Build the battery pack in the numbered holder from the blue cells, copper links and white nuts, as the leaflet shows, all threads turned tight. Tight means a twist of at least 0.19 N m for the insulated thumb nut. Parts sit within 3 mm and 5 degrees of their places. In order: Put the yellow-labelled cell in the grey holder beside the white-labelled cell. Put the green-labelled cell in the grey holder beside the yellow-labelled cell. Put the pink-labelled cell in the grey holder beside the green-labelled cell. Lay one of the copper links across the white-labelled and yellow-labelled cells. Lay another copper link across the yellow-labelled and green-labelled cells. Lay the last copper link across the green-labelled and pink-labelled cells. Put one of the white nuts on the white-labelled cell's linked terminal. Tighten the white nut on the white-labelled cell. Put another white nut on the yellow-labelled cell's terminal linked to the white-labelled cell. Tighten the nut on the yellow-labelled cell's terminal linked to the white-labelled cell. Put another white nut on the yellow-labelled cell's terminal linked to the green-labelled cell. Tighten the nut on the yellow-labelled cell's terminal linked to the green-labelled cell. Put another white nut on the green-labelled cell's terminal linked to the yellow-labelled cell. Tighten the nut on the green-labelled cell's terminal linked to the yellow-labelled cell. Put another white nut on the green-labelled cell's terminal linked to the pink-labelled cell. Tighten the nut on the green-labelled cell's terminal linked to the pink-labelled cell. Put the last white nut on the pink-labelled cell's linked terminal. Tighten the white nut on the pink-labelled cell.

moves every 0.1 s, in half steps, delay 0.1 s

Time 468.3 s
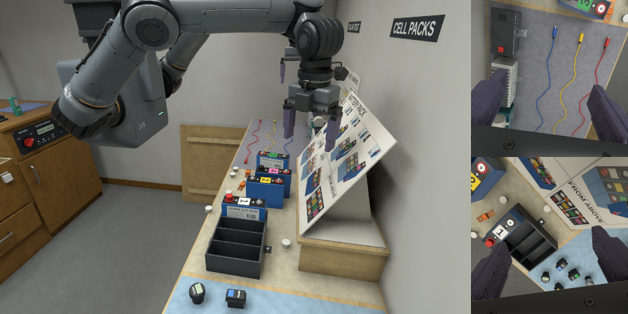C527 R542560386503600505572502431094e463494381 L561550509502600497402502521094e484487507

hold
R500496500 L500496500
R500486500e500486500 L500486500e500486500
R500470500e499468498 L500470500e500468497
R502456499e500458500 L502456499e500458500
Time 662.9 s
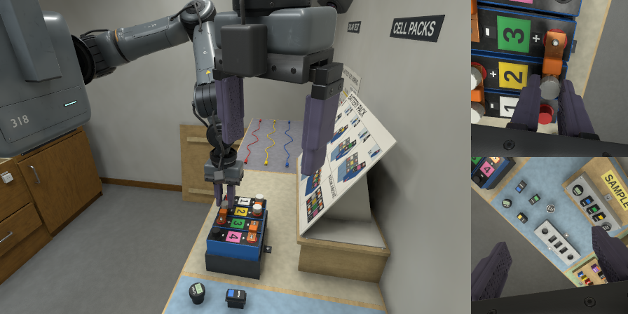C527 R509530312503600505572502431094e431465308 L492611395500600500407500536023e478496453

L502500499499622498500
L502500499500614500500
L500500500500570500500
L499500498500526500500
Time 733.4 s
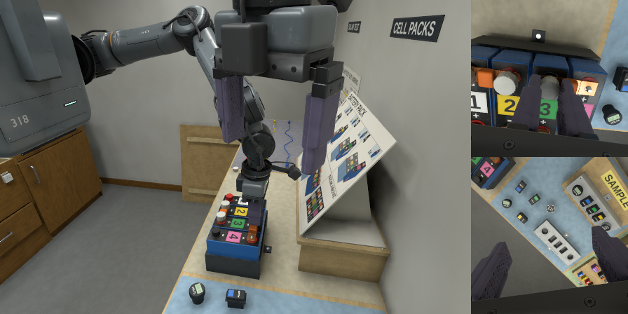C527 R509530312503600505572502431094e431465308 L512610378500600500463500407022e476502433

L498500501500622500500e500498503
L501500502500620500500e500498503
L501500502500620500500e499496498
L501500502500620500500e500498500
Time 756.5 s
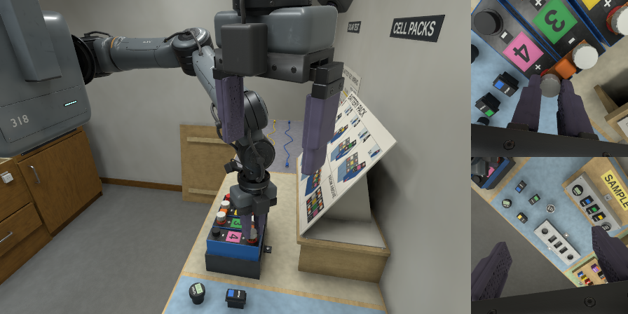C527 R509530312503600505572502431094e431465308 L509610366499600500595501530022e475512426

L502502503500618497500e490464488
L502502503500618497500
L505502503500620497500e494482492
L505502503500620497500e499496498
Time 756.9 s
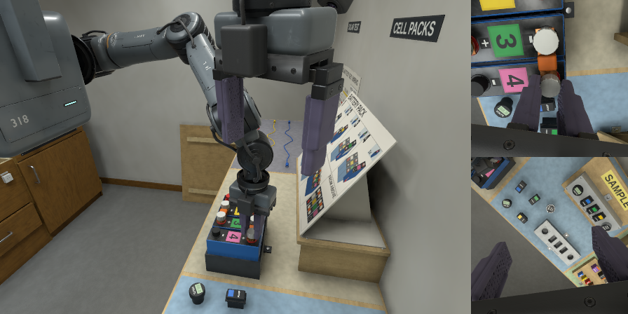C527 R509530312503600505572502431094e431465308 L509610366499600500583501444022e473505423

L507502502500618497500e500500500
L507502502499618498500e500500500
L506502501499618498500e501502502
L507502499499618498500e501502502
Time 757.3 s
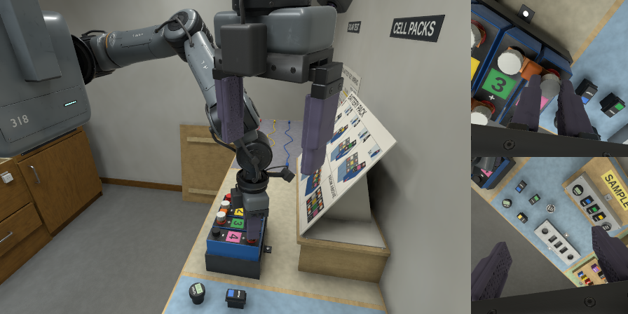C527 R509530312503600505572502431094e431465308 L509610366499600500508500400022e473504422

L507502499499618498500e500500500
L507502499498620497500e501502502
L506502498498620497500e501502502
L506500498499618498500e501502502
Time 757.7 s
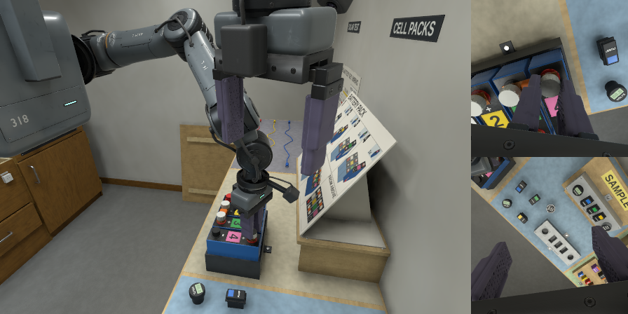C527 R509530312503600505572502431094e431465308 L509610367499600501427500432022e473504422

L505500496497618500500e501502502
L505502496497618500500e500498500
L505500496499618498500e500500500
L502500496499620498510e501504502
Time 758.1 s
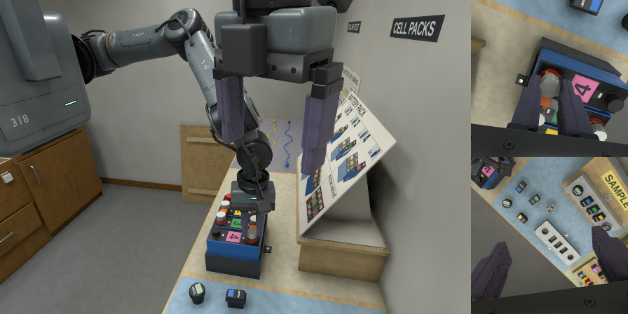C527 R509530312503600505572502431094e431465308 L509610367500600500401500514022e473504423

L502500496498620501508e499498498
L502500496500610500500
L500500497499568498500
L500500497500524500500
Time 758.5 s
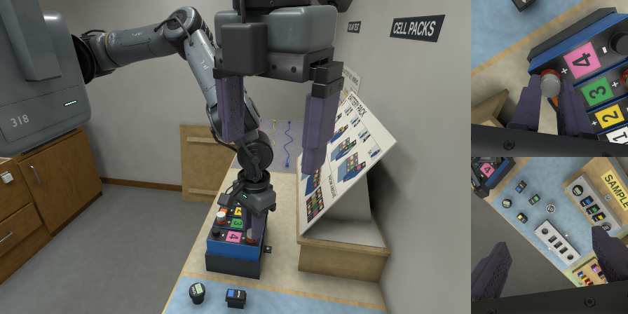C527 R509530312503600505572502431094e431465308 L510610366500600500453500588030e472502421

L500500500500504500500
hold
hold
hold
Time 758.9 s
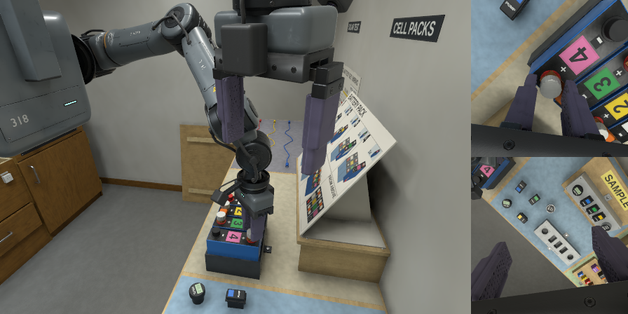C527 R509530312503600505572502431094e431465308 L510610366500600500457500590030e472502421

L500500500500450500500
L500500500500400500500e516542520
L501502502500382500500
L501502502500382500500
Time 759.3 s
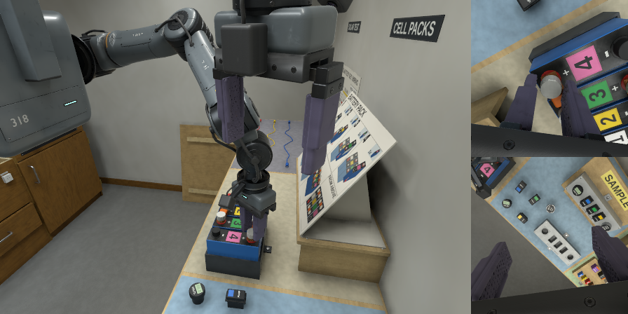C527 R509530312503600505572502431094e431465308 L510610366500600500427500569030e474506423

L500500500500382500500
L500500500500382500500
L500500500500382500500
L500500500500382500500
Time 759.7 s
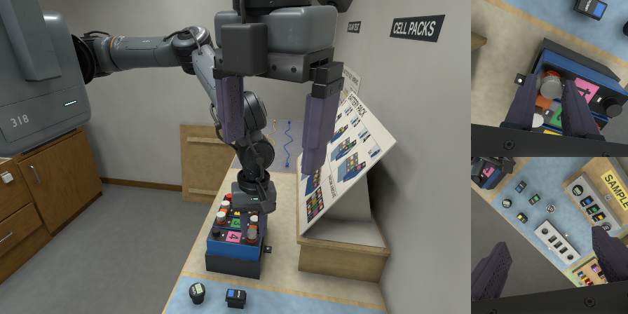C527 R509530312503600505572502431094e431465308 L510610366500600500401500486030e476513426

L500500500500382500500e502518503
L500500500500382500500e503508500
L500500500500384500500e500502500
L500500500500382500500e502498499
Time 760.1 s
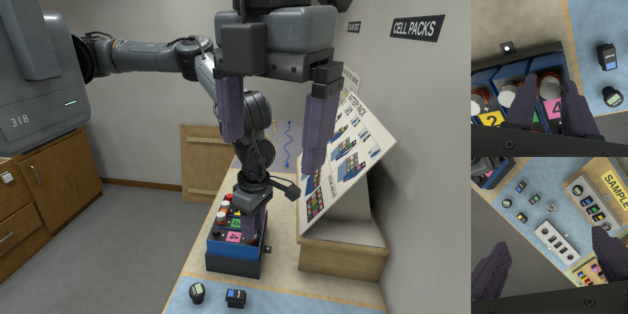C527 R509530312503600505572502431094e431465308 L510610366500600500449500414030e476518427

L500500500500382500500e502496499
L497500500500382500500e498502501
L500500500500382500500e498504501
L500502500500380500500e502500499
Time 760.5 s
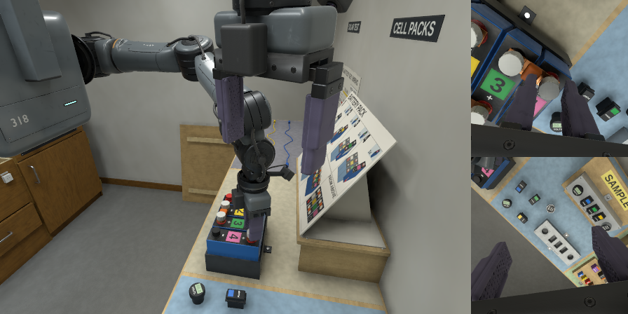C527 R509530312503600505572502431094e431465308 L509610366500600500535500406030e476518427

L500500500500380500500e500500500
L502498499500382500500e499500498
L500500500500382500500e502500499
L500502500500382500500e499496498
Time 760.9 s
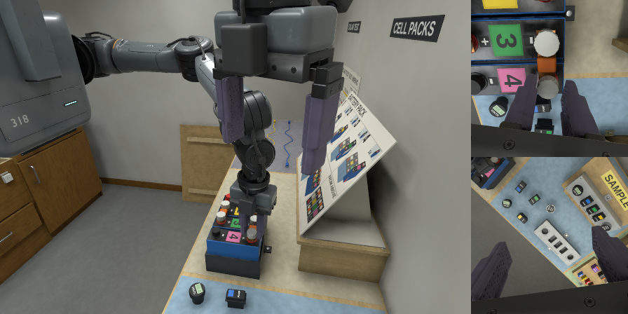C527 R509530312503600505572502431094e431465308 L510610366500600500598500480030e476518427

L500500500500382500500e500502500
L500500500498382501500e501504504
L500500500498382501500e502500503
L500500500500380500486e498500501
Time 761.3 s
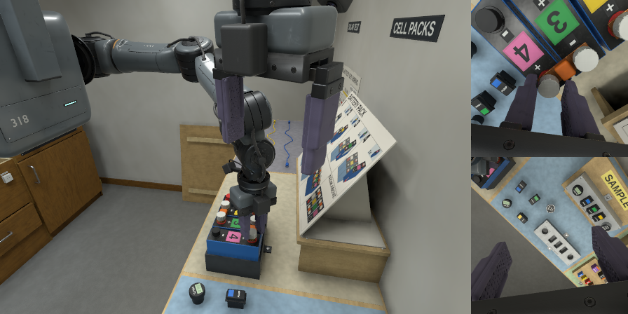C527 R509530312503600505572502431094e431465308 L510610366500600500577500564030e476518428

L499500498500382500500
L500500500500398500500
L500500500500480500500e499490498
L500500500500570500500
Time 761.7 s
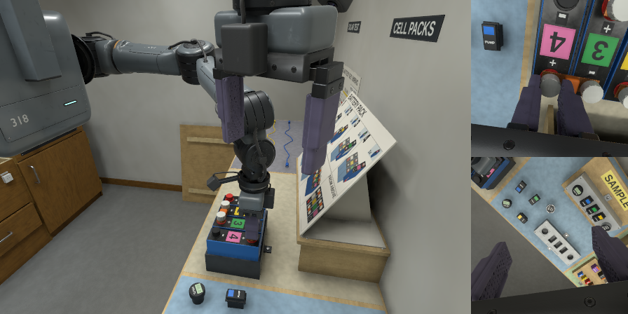C527 R509530312503600505572502431094e431465308 L510610366500600500514500599022e476521428

L498500501500612500500e494462492
L498500501500618500493
L500500503500618500504
L500500503502618499500
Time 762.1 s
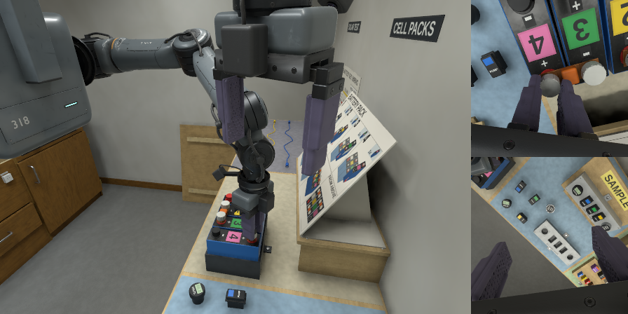C527 R509530312503600505572501431094e431466309 L510610366500600499580501560022e475512426

L500500503502618499500
L502500503502618499500
L502500503502620499500
L504500505502618499500
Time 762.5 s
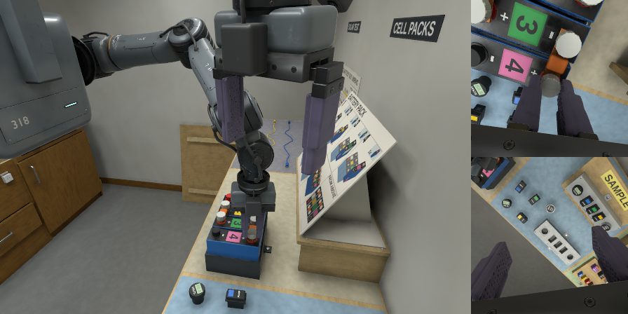C527 R509530312503600505572502431094e431466309 L509610366499600499599501486022e474508424

L505500503500618497500e495486491
L505500503500618497500e500500497
L507500502500618497500e502504503
L507500502499618498500e500500500
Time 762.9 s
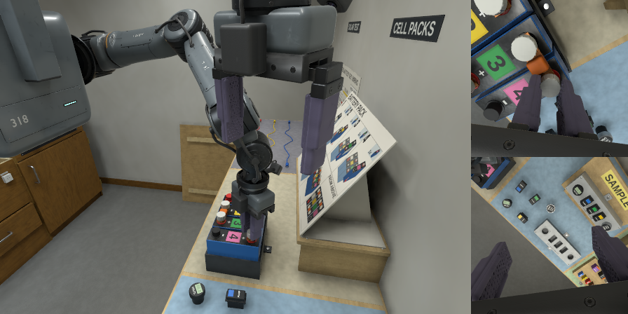C527 R509530312503600505572502431094e431465308 L509610366499600500550501413022e473505422

L507500502499618498500e500498500
L507500499499618498500e500500500
L507500499499618498500e501504502
L507500499498618497500e501502502
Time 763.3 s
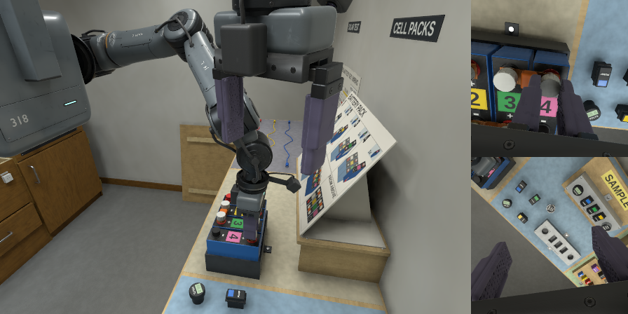C527 R509530312503600505572502431094e431465308 L509610366499600501464500407022e473504422

L506500498498618497500e502498506
L506500498497618500500e501502502
L505500496497618500500e501502502
L505500496499618498500e500500500
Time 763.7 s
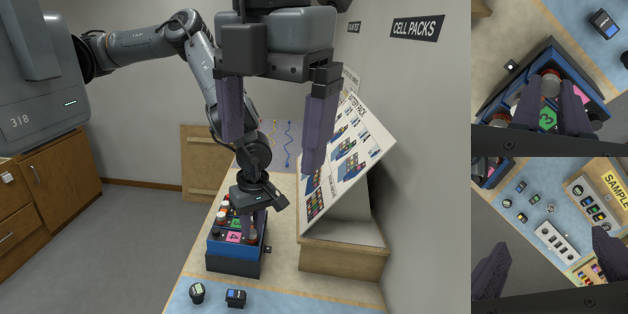C527 R509530312503600505572502431094e431465308 L509610367500600501404500470022e473504423

L503500495499618498500e500500500
L502500496497618500510e500500500
L502500496497618500508e499496498
L502500496499610498500
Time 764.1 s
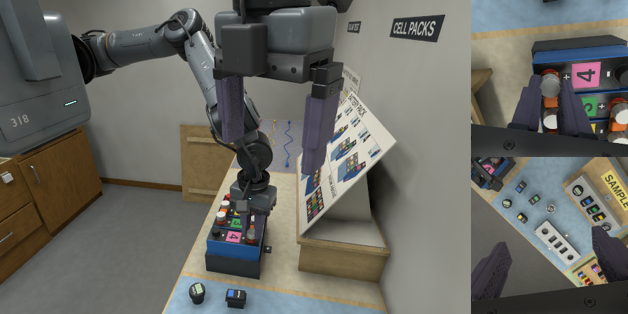C527 R509530312503600505572502431094e431465308 L509611367500600500417500556022e473504422

L500500497499568498500
L500500497500524500500
hold
L500500500
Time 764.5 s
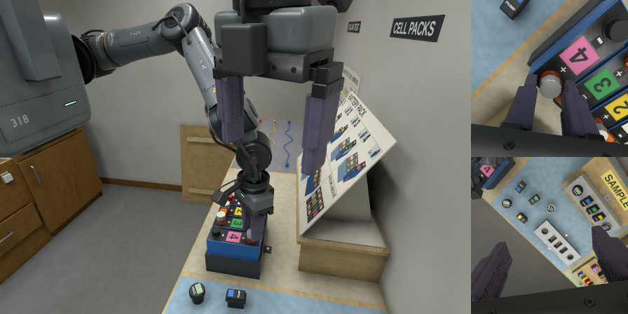C527 R509530312503600505572502431094e431465308 L510611366500600500457500590030e472502421

hold
hold
hold
L500500500500450500500e511520517
L500500500500400500500
